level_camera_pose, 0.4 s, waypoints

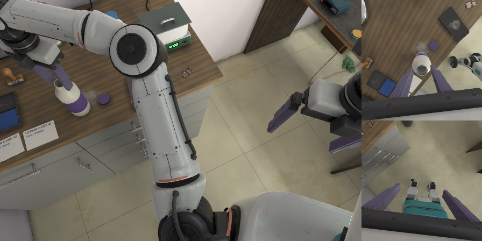R 286 474 168, 0 100 0, 95 0 -32, 128. L -341 592 370, 0 100 0, 95 0 -32, 52. Camera 765, 3 92 39, 100 -3 0
R571618292500600500595500468128 L415648342500600500595500468052

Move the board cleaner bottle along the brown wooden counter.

L415650342500600500595500468027
